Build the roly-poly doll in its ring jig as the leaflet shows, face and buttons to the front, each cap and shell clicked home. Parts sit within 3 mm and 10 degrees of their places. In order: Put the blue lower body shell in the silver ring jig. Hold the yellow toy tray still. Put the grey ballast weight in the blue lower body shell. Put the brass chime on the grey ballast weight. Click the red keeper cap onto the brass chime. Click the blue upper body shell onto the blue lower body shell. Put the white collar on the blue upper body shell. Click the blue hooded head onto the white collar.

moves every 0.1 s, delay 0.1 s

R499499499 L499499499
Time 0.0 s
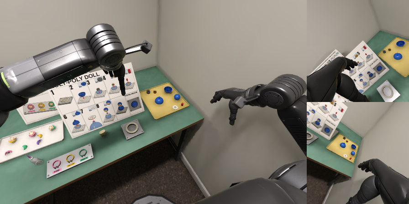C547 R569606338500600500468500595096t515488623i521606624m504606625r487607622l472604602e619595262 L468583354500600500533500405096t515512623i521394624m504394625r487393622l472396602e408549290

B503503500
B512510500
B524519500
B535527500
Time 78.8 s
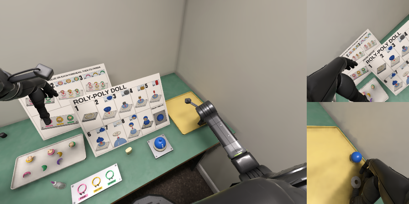C547 R572664368500600500567500574027t516517606i516576607m506543574r490540566l478540560e585621275 L418580320500600500533500405096t515512623i521394624m504394625r487393622l472396602e370550245

R500504499
hold
hold
R500492500
R500484500
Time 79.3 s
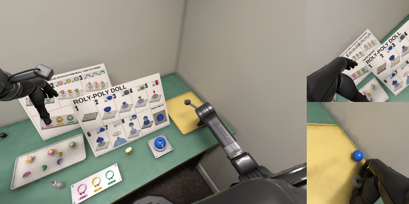C547 R572665368500600500567500574027t516517606i516576607m506543574r490540566l478540560e585621275 L418580320500600500533500405096t515512623i521394624m504394625r487393622l472396602e370550245

R500480500
R500482499
R500489499
hold
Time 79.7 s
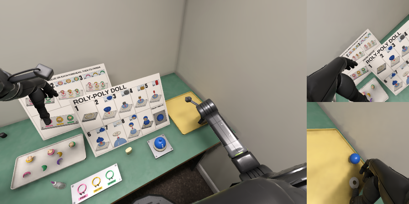C547 R572659368500600500567500574027t516517606i516576607m506543574r490540566l478540560e586620276 L418580320500600500533500405096t515512623i521394624m504394625r487393622l472396602e370550245

hold
R501499500
hold
hold
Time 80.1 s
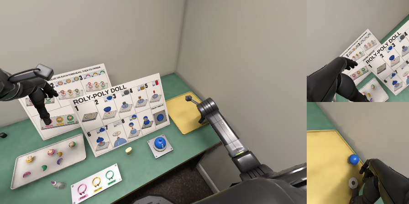C547 R572658368500600500567500574027t516517606i516576607m506543574r490540566l478540560e586620276 L418580320500600500533500405096t515512623i521394624m504394625r487393622l472396602e370550245

hold
R500505499
R500512499
R499514499
R499511500
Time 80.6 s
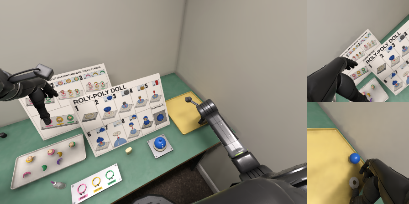C547 R572661368500600500567500574027t516517606i516576607m506543574r490540566l478540560e586621276 L418580320500600500533500405096t515512623i521394624m504394625r487393622l472396602e370550245

R500509500
R500508499
hold
R500501499
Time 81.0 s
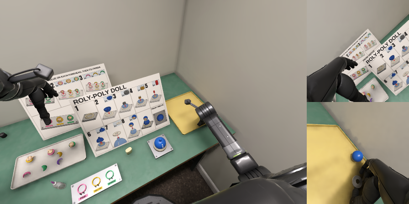C547 R572665368500600500567500574027t516517606i516576607m506543574r490540566l478540560e585621275 L418580320500600500533500405096t515512623i521394624m504394625r487393622l472396602e370550245

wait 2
R500492500
R500485500
R500480500
R500482499
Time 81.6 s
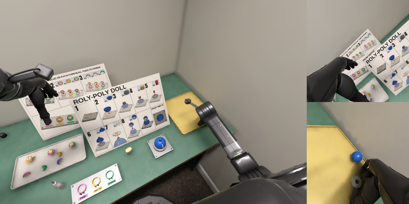C547 R572662368500600500567500574027t516517606i516576607m506543574r490540566l478540560e585621276 L418580320500600500533500405096t515512623i521394624m504394625r487393622l472396602e370550245

R500488500
R500495500
hold
hold
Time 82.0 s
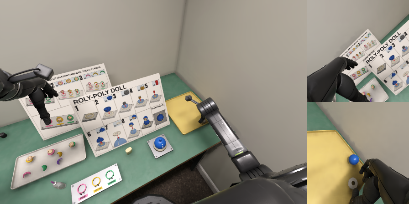C547 R572658368500600500567500574027t516517606i516576607m506543574r490540566l478540560e586621276 L418580320500600500533500405096t515512623i521394624m504394625r487393622l472396602e370550245

R500506499e502499500
R500512499
R501514499
R500512499
R500510499
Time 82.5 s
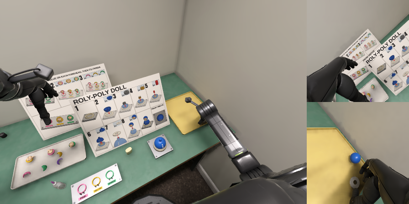C547 R572663368500600500567500574027t516517606i516576607m506543574r490540566l478540560e586621275 L418580320500600500533500405096t515512623i521394624m504394625r487393622l472396602e370550245

R500508499
R500504500
hold
hold
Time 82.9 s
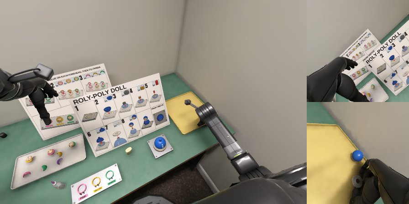C547 R572665368500600500567500574027t516517606i516576607m506543574r490540566l478540560e585621275 L418580320500600500533500405096t515512623i521394624m504394625r487393622l472396602e370550245

hold
Rt501505500i501496501
hold
Ri501495500
Rt500502500i500495500
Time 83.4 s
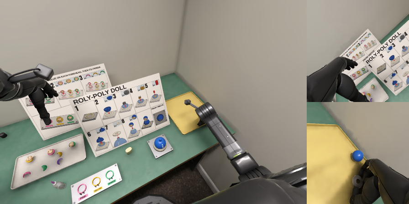C547 R572665368500600500567500574021t517522606i517572608m506543574r490540566l478540560e585621275 L418580320500600500533500405096t515512623i521394624m504394625r487393622l472396602e370550245

Ri500495500
Rt500501500i500495500
Rt501503500i501495500
Rt500501499i500499499m500500499r500500499l501500499
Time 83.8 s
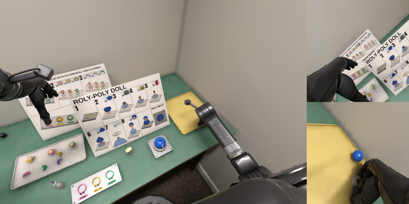C547 R572665368500600500567500574018t517523607i517567608m506543574r490540566l478540560e585621275 L418580320500600500533500405096t515512623i521394624m504394625r487393622l472396602e370550245

Rt500503499i501497498m500500497r500500497l501500498
Rl501500497
Rt500504499i501495498m500500497r500500497
Rt500504499i501494498m500500497r500500497l501500498
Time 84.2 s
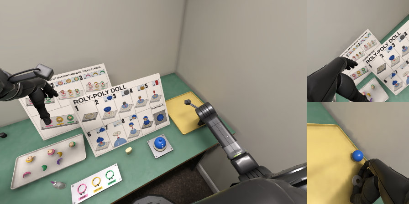C547 R572665368500600500567500574017t517524606i518568608m506543571r490540563l479540557e585621275 L418580320500600500533500405096t515512623i521394624m504394625r487393622l472396602e370550245

Rm500500497r500500497l501500498
Rm500500497r500500497l500500498
hold
R500498499m500500497r500501497l500500498
R499489499
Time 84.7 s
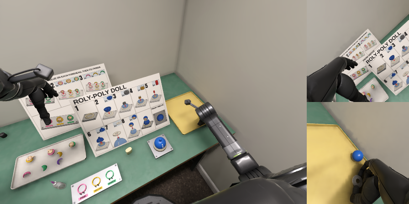C547 R572665368500600500567500574017t517524607i518568608m506544567r490540560l479540555e585621275 L418580320500600500533500405096t515512623i521394624m504394625r487393622l472396602e370550245

R495479497500499499500m500500497r500501497l501501498
R484472490500496499500
R471472482500492500500t499504498m500501498r500501498l500501498
R461477475499491500500
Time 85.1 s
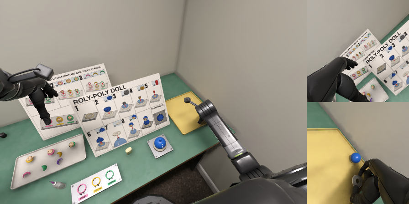C547 R568657365500600500565500576017t518524607i518568608m506544564r490541557l479541552e586621274 L418580320500600500533500405096t515512623i521394624m504394625r487393622l472396602e369550245

R456483472499491500500e494505493
R454487471500492500500r500502499l500501499e492506493
R454488471500492500500
R454487471500492500500
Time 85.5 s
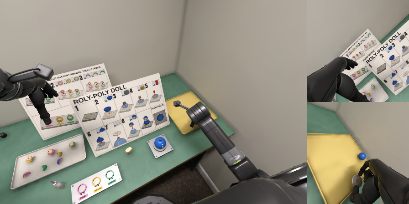C547 R551651354501600500555499583017t517524607i518568608m506545563r490543556l478542551e582624271 L418580320500600500533500405096t515512623i521394624m504394625r487393622l472396602e370550245

R454487471499491500500
R454487471499491501500
R454488471499491501500
R455488472500492500500e479505501
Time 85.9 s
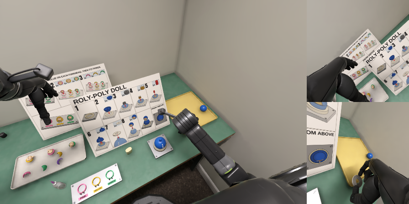C547 R533646342500600500545500589017t517524607i518568608m506545563r490543555l478542550e575627270 L418580320500600500533500405096t515512623i521394624m504394625r487393622l472396602e370550245

R455488472500492500500e477505503
R456489473500492500500e476505502
R460493475499493501500e476505499
R472501483499494501500
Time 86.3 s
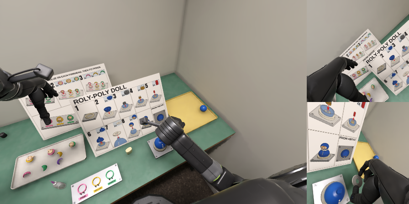C547 R515642331501600500535499594017t517524607i518568608m506545563r490543555l478542550e566629270 L418580320500600500533500405096t515512623i521394624m504394625r487393622l472396602e370550245

R484509490499496500500
R495509495500497500500
R499504498
hold
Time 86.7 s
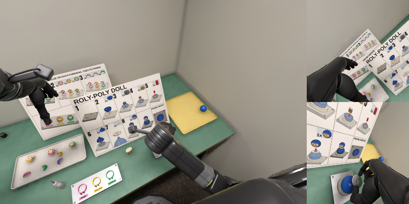C547 R509644327501600500530500596017t517524607i518568608m506545563r490543555l478542550e565629268 L418580320500600500533500405096t515512623i521394624m504394625r487393622l472396602e370550245

hold
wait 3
R502499501
hold
hold
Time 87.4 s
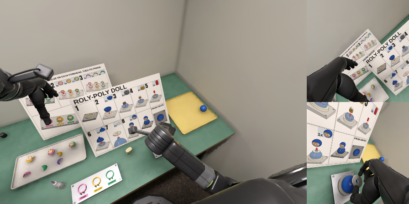C547 R509644328500600500529500596017t517524607i518568608m506545563r490543555l478542550e565629269 L418580320500600500533500405096t515512623i521394624m504394625r487393622l472396602e370550245

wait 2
R501500500
R501501500
R501503500
R501504500
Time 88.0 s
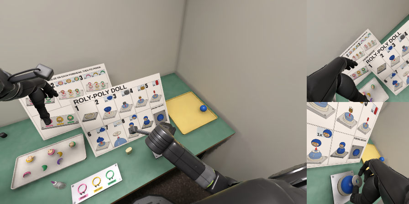C547 R509645328500600500529500596017t517524607i518568608m506545563r490543555l478542550e565629268 L418580320500600500533500405096t515512623i521394624m504394625r487393622l472396602e370550245

R501505500
R501505500
R500505500
R500505500
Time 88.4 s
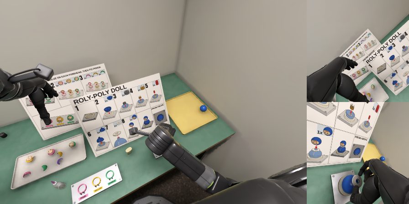C547 R509647328500600500529500596017t517524607i518568608m506545563r490543555l478542550e565629267 L418580320500600500533500405096t515512623i521394624m504394625r487393622l472396602e370550245

R501505499
R501505499
R501505500
R501505500
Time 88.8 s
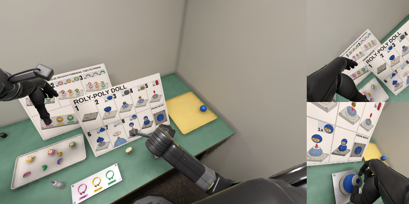C547 R509649328500600500529500596017t517524607i518568608m506545563r490543555l478542550e566629266 L418580320500600500533500405096t515512623i521394624m504394625r487393622l472396602e370550245

hold
R501499500
hold
hold
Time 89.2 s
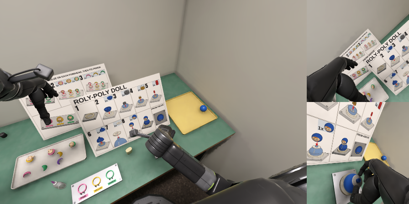C547 R509650328500600500529500596017t517524607i518568608m506545563r490543555l478542550e566629266 L418580320500600500533500405096t515512623i521394624m504394625r487393622l472396602e370550245

hold
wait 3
R501500500t499502499i500497499
Rt500499500i500501500
hold
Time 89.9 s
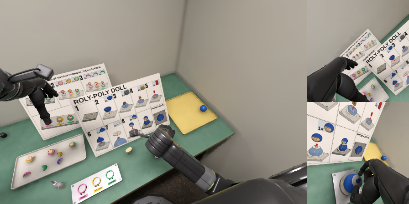C547 R509650328500600500529500596017t517524607i517568608m506545563r490543555l478542550e566629266 L418580320500600500533500405096t515512623i521394624m504394625r487393622l472396602e370550245

R501498500t500498500i500502500
R501489500t499495500i499505500m500499503r500499502l500499501
R500479500t499496500i499505500m500500506r500498506l501498505
R500473500m500499507r500499504l500499504
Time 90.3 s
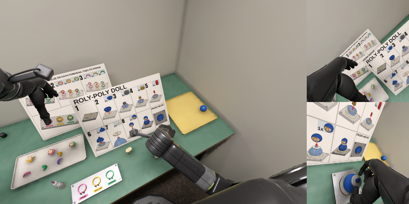C547 R509647328500600500529500596022t517520607i517572608m506544565r490542557l478541551e565629267 L418580320500600500533500405096t515512623i521394624m504394625r487393622l472396602e370550245

R501476500m500500506r500497504l501498504
R501485500t500501500m500500505r500499505l500499504
Rl501499504
Rr500501503
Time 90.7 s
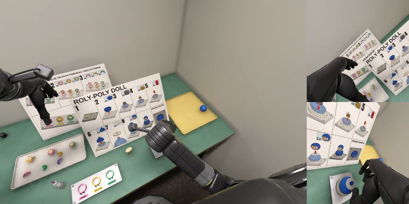C547 R509640328500600500529500596024t516520607i517574608m506544573r490540563l478539557e563629270 L418580320500600500533500405096t515512623i521394624m504394625r487393622l472396602e370550245

R501499500m500500501r500500502l500500502
Rl500500501
Rt500499501i500501502m500500501
Rt501495508i500507510m500501512
Rt502485515i502519516m499509532
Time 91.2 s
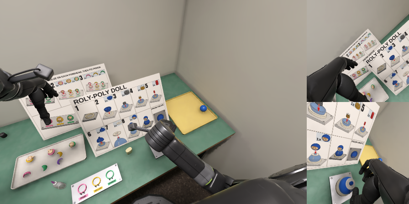C547 R509640328500600500529500596027t517518609i516577612m506543577r490540566l479539560e562629270 L418580320500600500533500405096t515512623i521394624m504394625r487393622l472396602e370550245

Rt500475515i504526513m499537546
Rt499475508i506521505m501559536
Ri506510500m501545517
Rt498493499i504504499m501527502
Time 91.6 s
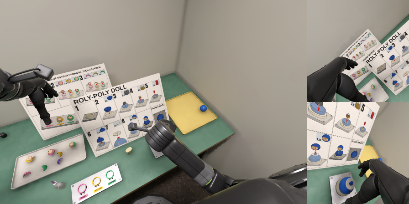C547 R509640328500600500529500596094t516491624i522604625m506595626r490540566l479539560e562629270 L418580320500600500533500405096t515512623i521394624m504394625r487393622l472396602e370550245

Rt499497499m500511500
Ri500501500
Rt500505501i500496501m500498500
R507495505500502500500t499511501i500488501m500490499
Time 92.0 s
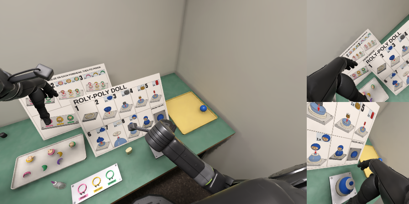C547 R509640328500600500529500596096t516489623i524605624m506605626r490540566l479539560e562629270 L418580320500600500533500405096t515512623i521394624m504394625r487393622l472396602e370550245

R515491512500505500500t499515501i500485501m500489500
R528492523500509500500t500513500i500488500m500488500
R538498532500512500500t500512500i500488500m500488500e513495512
R544504538500515500500t500506500i500489500m500488500e515494512
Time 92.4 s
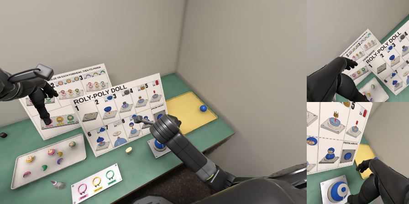C547 R519637336500600500539500592067t515506624i524587625m506590625r490540566l479539560e565628273 L418580320500600500533500405096t515512623i521394624m504394625r487393622l472396602e370550245

R546505539500516500500t500507500i500495500m500490500e513494512
R546505538500516500500t500505500i500496500m500495500e510495512
R546504538501516500500m500497500e509494514
R545505538501517500500t500506500i500496500m500497500e507493516
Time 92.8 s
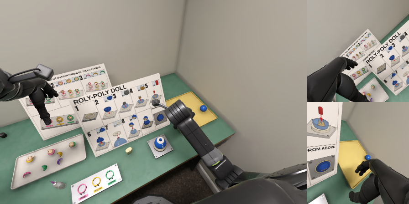C547 R536640351500600499558501581052t515513624i524580625m506580625r490540566l479539560e569626278 L418580320500600500533500405096t515512623i521394624m504394625r487393622l472396602e370550245

R545505539501517500500t500499500i500499500m500499500
R545505538501516500500t500499500
R546504538501516500500t500499500i500501500
R545504538500516499500
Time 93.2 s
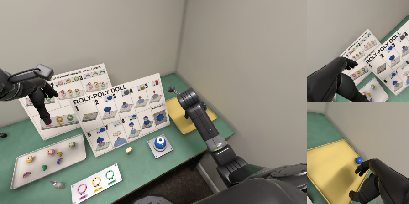C547 R554642367499600500575501566050t515514624i524579625m506579625r490540566l479539560e571623285 L418580320500600500533500405096t515512623i521394624m504394625r487393622l472396602e370550245

R545505538500517499500
R545506537501517499500
R543507536501515500500e502483527
R533511528501513500500e501486522
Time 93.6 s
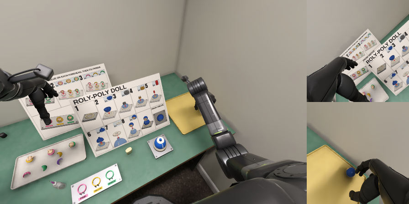C547 R571645382499600499588501547050t515514624i524579625m506579625r490540566l479539560e570617296 L418580320500600500533500405096t515512623i521394624m504394625r487393622l472396602e370550244

R521514517501510500500
R509512506501506499500
hold
R500500499
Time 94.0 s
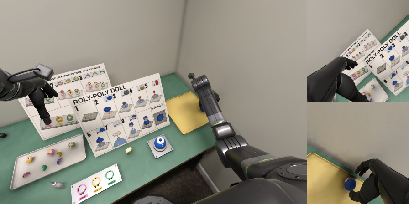C547 R577649387500600500592500538050t515514624i524579625m506579625r490540566l479539560e569614300 L418580320500600500533500405096t515512623i521394624m504394625r487393622l472396602e370550244

hold
hold
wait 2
R499499499
hold
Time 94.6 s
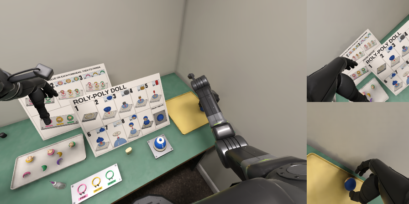C547 R577649387500600500592500539050t515514624i524579625m506579625r490540566l479539560e569614300 L418580320500600500533500405096t515512623i521394624m504394625r487393622l472396602e370550244

hold
hold
R501504499
R501509499
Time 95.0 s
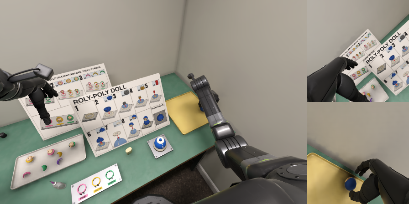C547 R576650387500600500592500539050t515514624i524579625m506579625r490540566l479539560e569615300 L418580320500600500533500405096t515512623i521394624m504394625r487393622l472396602e370550244

R501512498
R500511499
R500511499
R500510499
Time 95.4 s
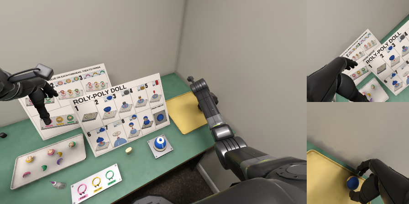C547 R577654387500600500592500539050t515514624i524579625m506579625r490540566l479539560e569615299 L418580320500600500533500405096t515512623i521394624m504394625r487393622l472396602e370550244

R500506499
hold
R500499499
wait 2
Rt500506500i500494500m500494500
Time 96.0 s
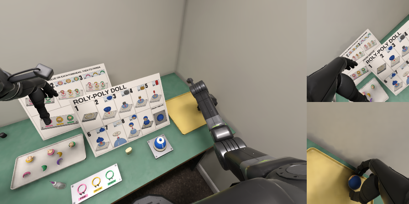C547 R577657387500600500592500539050t515514624i524579625m506579625r490540566l479539560e568616299 L418580320500600500533500405096t515512623i521394624m504394625r487393622l472396602e370550244

Rt500511500i500489500m500489500
Rt500512500i500488500m500488500
Rt500502500i500499500m500499500
Rt501510497i499496498m500497498r500500498l500500499
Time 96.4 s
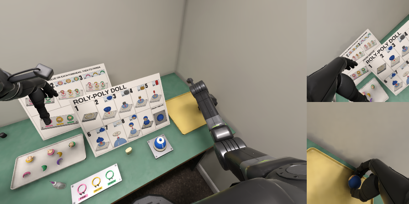C547 R577657387500600500592500539034t515521625i524571626m506570626r490540566l479539560e568616299 L418580320500600500533500405096t515512623i521394624m504394625r487393622l472396602e370550245

Rt502520494i498491497m500493496r500500497l501500497
Rt502524493i498487497m500489496
Rr500500497l501501497
Rt502523494i499486497m500489497r500500497l501500497
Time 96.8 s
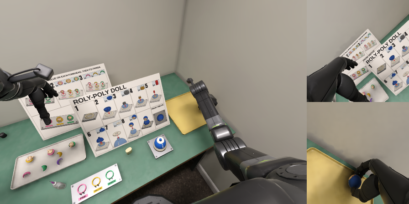C547 R577657387500600500592500539031t515524624i523571625m506570624r491540563l479539557e568616299 L418580320500600500533500405096t515512623i521394624m504394625r487393622l472396602e370550244

Rl500500498
Rt502524493r500500497l500500498
Rl500500498
Rr499501497l500501498
R500497499
